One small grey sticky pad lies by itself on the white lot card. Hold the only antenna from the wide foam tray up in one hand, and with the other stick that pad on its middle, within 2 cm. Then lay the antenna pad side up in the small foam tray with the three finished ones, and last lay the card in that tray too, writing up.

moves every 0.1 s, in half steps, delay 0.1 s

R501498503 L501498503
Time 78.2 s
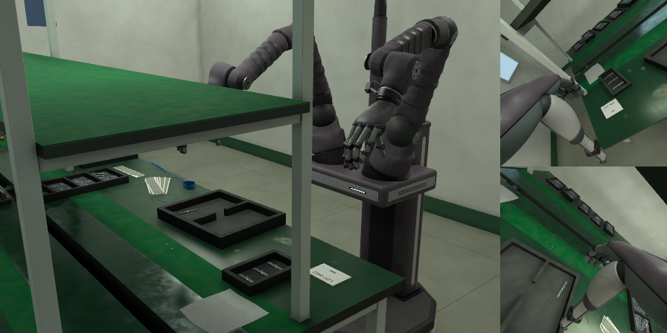C517 R460606664500600500420500440114t515476637i521609641m504609641r487610636l472611618e549521736 L574592569500600500580500560114t515524637i521391641m504391640r487390636l472389618e647519657

Lm500502500
Li498500500m500520499r500512501l500503502
Li496500500m500552482r501549491l498528508
Li495500500m502564459r502570464l501567494
Li496500500m503546445r503556438l505573459
Lr502525453l506541441
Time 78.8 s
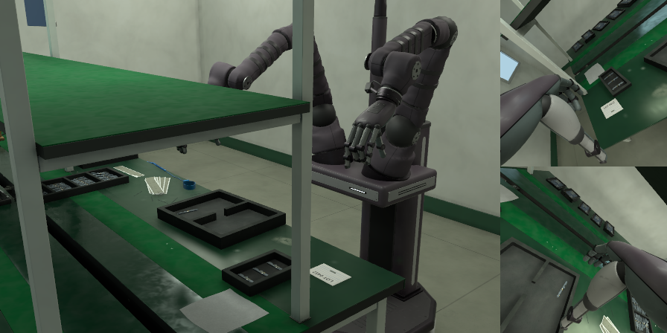C517 R460606664500600500420500440114t515476637i521609641m504609641r487610636l472611618e549521736 L574592569500600500580500560087t515525637i516391641m505455609r489456610l472445620e647519657

Lr502504475l504509458
Lm500501495r501501492l502498482
Lm500500498r500500495l501499494
Rm500498500
Ri498500500m500476498r500488501l500497502
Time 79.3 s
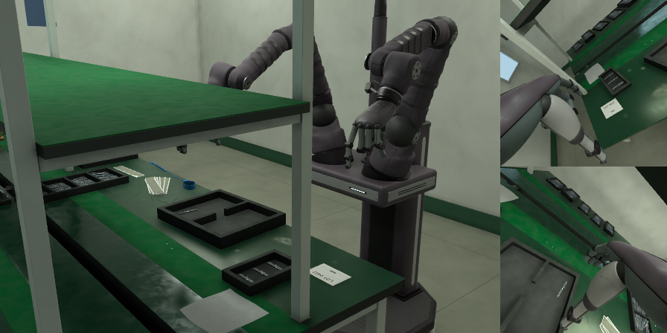C517 R460606664500600500420500440114t515476637i521609641m504609641r487610636l472611618e549521736 L574592569500600500580500560082t515525637i515391641m507465580r491468570l478468563e647519657

Ri496500500m501444479r501451491l498472508
Ri495500500m502435453r502430464l501433494
Ri496500500m502458448r503444438l505427459
Rm502485465r502475453l506459441
Rl504491458
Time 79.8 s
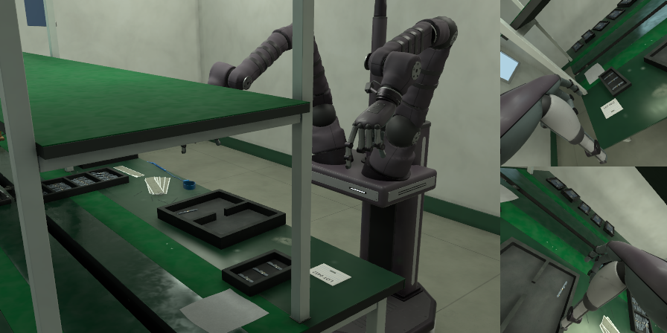C517 R460606664500600500420500440083t515475637i516609641m506538595r490536597l473540608e549521736 L574592569500600500580500560082t515525637i515391641m507465580r491468570l478468563e647519657

Rm500499495r501499492l502502482
Rt500501500i500499500r500500494l501501494 Lt500499500i500501500
R499504504t500511502i500488500 L499504502500496500500t500489502i500512500
R497510503t500514502i500488500 L496514501500488500500t500486502i500512500
R494522506t500515502i500488500 L491530497500478500500t500485502i500512500
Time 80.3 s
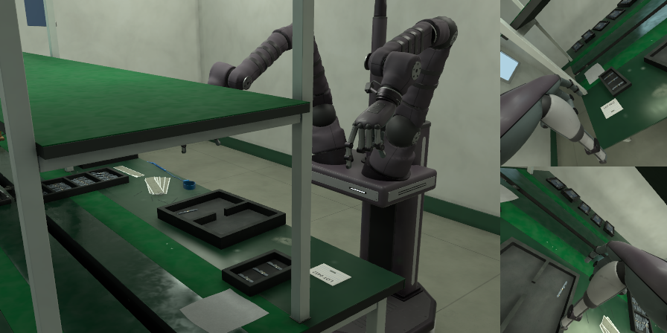C517 R460606665500600500420500440072t515481638i515601641m506535580r491532570l478532563e549521735 L574593569500600500579500561072t515519638i515399641m507465580r491468570l478468563e647519656

R492532506i500488500 L485546495498466499500i500512500
R488538509501498503500i500488499 L483558494498460499500i500512499
R487542508i500488492 L481562493498456499500i500512492
R487542508501498503500t500504498i500488485 L481562493500456500500t500496498i500512485
R487544508t500508495i500489485 L479562494499454502500t500492495i500511485
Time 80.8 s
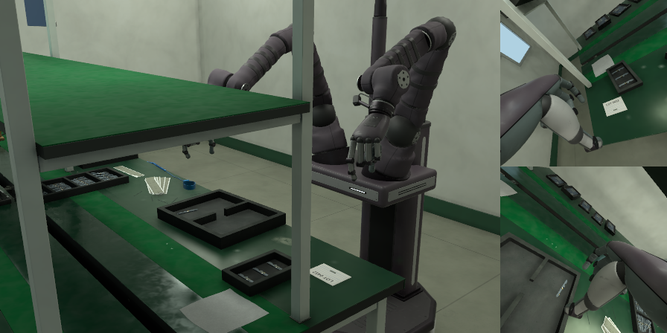C517 R458612665499600501421500439050t515494640i515583638m506535580r491532570l478532563e547522733 L571602567501600500564499577050t515506640i515417638m507465580r491468570l478468563e645519655

R487544508502498501500t500511490i500489491 L479562494499454502500t500489490i500511491
R487544508t500511485i500496497 L479564494497454501500t500489485i501511497
R487544508t499511486i500495499 L479562493498454499500t499489486i500506499
R487544508501498503500t499511492 L479564493497454501500t499489492i500505500
R486544510t500504502i501492498m500500499r500501498l500500499 L480562491497454501500t500490497i500503500
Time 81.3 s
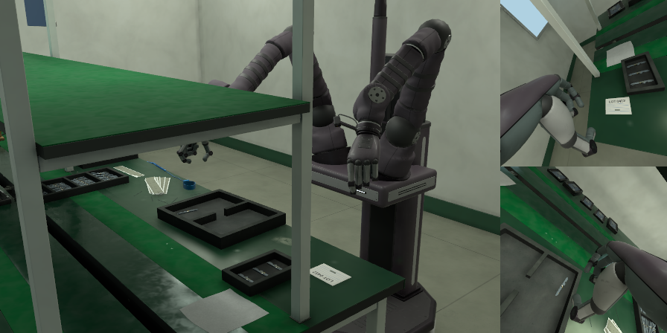C517 R455623666499600502421500438024t515512623i515568623m506535580r491532570l478532563e543526729 L567617565501600501533499594023t515488623i515435622m507465580r491468570l478468563e637521647

R487544508t500503499i500499500m500500501r500501500 L479562493497454501500t500498499i500503499l500500499
R487544508t501506497i501494498m500500499r500500499l500500499 L479562493498454499500t501492498i502511495m500500497r500499497l500500497
R485542507502498501500t501513494i502489495m500500496r500500496l500500497 L480562491498454499500t500499500i500500501m499500500r501500500l500501500
R487544508t500499500i499503501m500500501r500500501l500500501 L482564491500454500500t500499501i499497502m500500501r500500501l500500501
R487544508m500500502 L482564491500454500500t500500501i499498501
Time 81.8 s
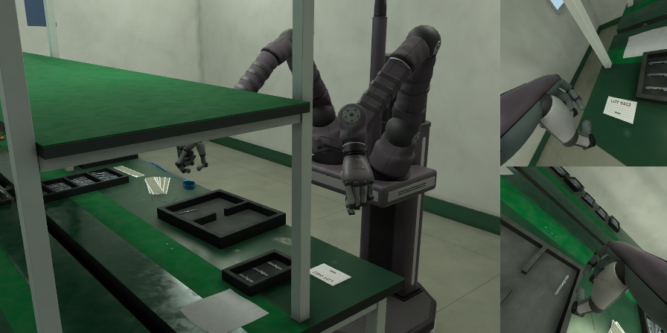C517 R452632668498600503422500437006t516524620i517557619m506535577r491532567l478532560e539529725 L563630563501600500501500600011t515479621i516441622m506465579r492468569l478469562e626526639

R487544508501500503500 L481564493500454500500i500499500
R487544508501498503500 L481564493498454499500
R487542508 L481564493498454499500
R487544508 L479562493498454499500
R487544508 L479562493498454499500
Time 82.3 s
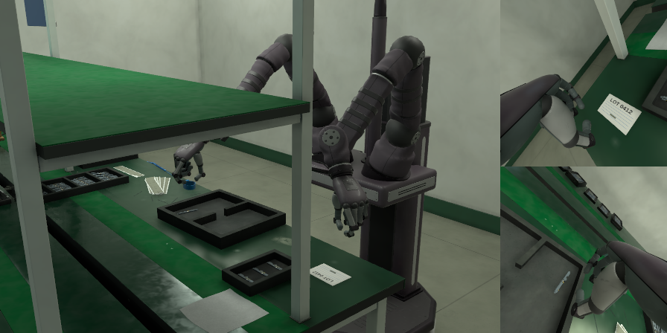C517 R449641669497600504423500437018t515517622i515566623m506535580r491533570l478532563e535534722 L559644561501600501469500595011t515478622i516438623m507465580r491468570l478468563e611534631

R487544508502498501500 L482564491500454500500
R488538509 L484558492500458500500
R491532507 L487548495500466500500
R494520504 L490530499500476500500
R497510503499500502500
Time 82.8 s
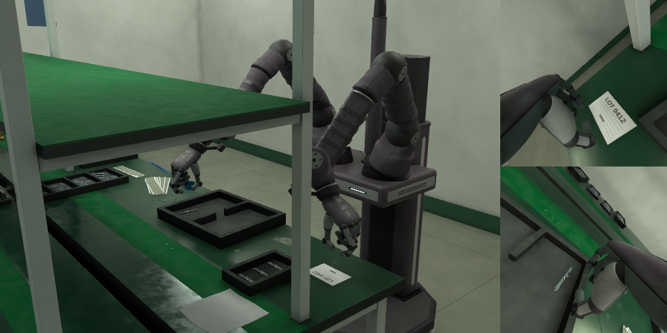C517 R446649670496600505423500436018t515517622i515566623m506535580r491533570l478532563e531537719 L555655559501600501444500583011t515478622i516438623m507465580r491468570l478468563e601542627

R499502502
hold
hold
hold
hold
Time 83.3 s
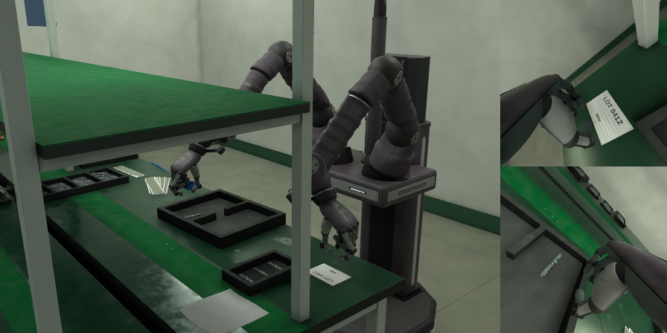C517 R446651670496600505423500436018t515517622i515566623m506535580r491533570l478532563e531538719 L554657559501600501439500579011t515478622i516438623m507465580r491468570l478468563e599544626

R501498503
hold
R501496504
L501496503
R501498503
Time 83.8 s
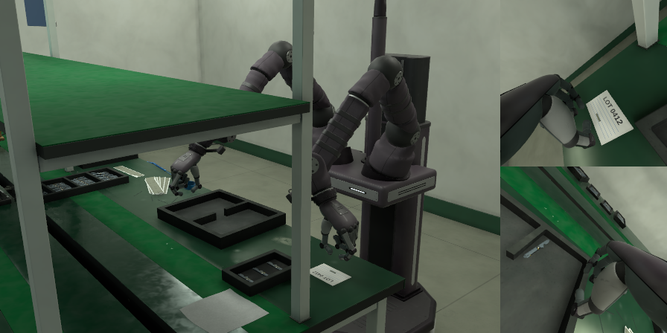C517 R446651670496600505423500436018t515517622i515566623m506535580r491533570l478532563e531538719 L554657559501600501439500580011t515478622i516438623m507465580r491468570l478468563e599544626

hold
hold
R502498501t500499500i500501500
R511498493499496497500t500491505i500513509 L499502502
R519498481496492494500t500484514i500522518 L497506501
R534498465493484489500t503479516i500519514 L496514501499502497500
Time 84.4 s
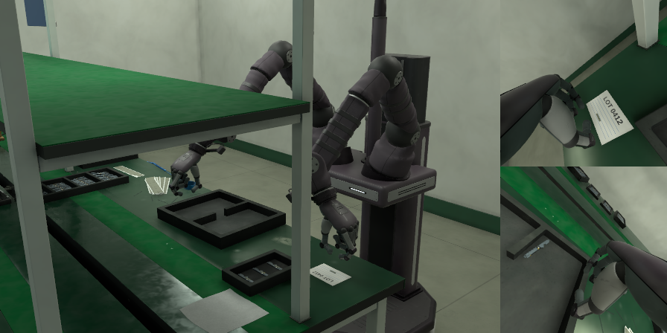C517 R446651670496600504424500435029t515511626i515575630m506535580r491533570l478532563e530537720 L554657559501600501439500580011t515478622i516438623m507465580r491468570l478468563e598545626

R545498452491478484500t500486510i500510506 L494518500
R552496444488474481500 L492520499
R554494443486474480500t499498501i500501501 L492522499
R554494443485474482500t501499500 L496522501
R551494446487476483500t499499500 L498522499e493518489
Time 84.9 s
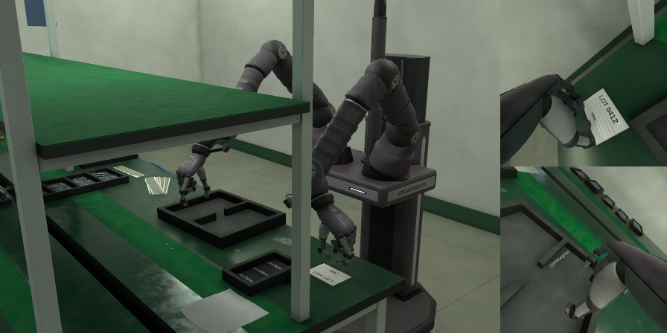C517 R455651660506600499434503425054t515494639i515590640m506535580r491533570l478532563e523538728 L553661558502600501440501580011t515478622i516438623m507465580r491468570l478468563e596547625

R541494455490480486500t499500500 L500516500
R530494468493484489500 L501512503
R518496481 L501506503
R509498493497496497500
L502500501
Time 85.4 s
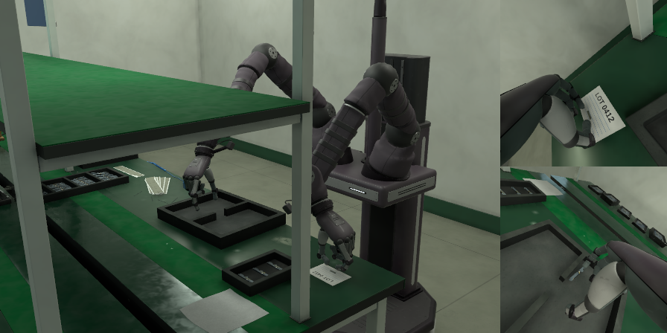C517 R464650652516599495445504417054t515494640i515590641m506535580r491533570l478532563e516541735 L553664558502600501440501580011t515478622i516438623m507465580r491468570l478468563e595549624

hold
hold
L497500501
L495500502501500503500
L493502502
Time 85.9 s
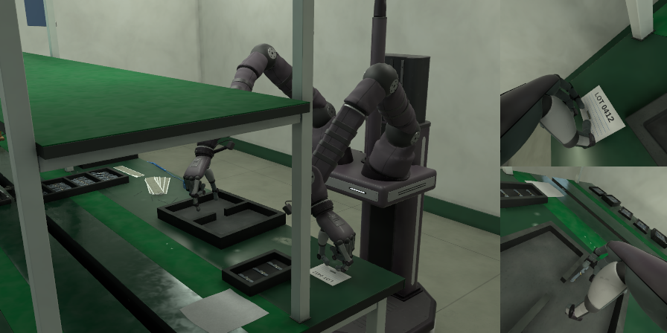C517 R464650651516598494445504416054t515494640i515590641m506535580r491533570l478532563e515541735 L552665558502600501440500580011t515478622i516438623m507465580r491468570l478468563e595550624

L497502501
L499504502
L502502501
L504502501
L504502501
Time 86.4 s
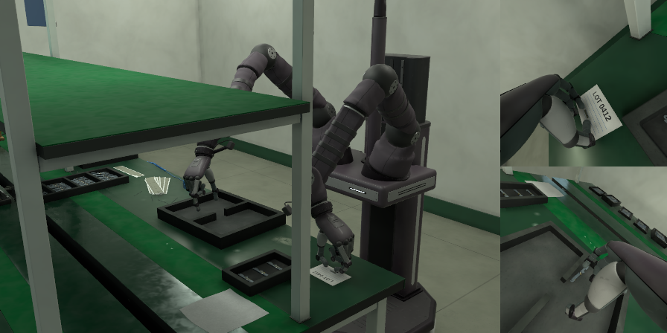C517 R464650651516598494445504416054t515494640i515590641m506535580r491533570l478532563e515541735 L552666558501600501440500580011t515478622i516438623m507465580r491468570l478468563e595550623

L506504502
hold
L504502499
L504502499
L504504499
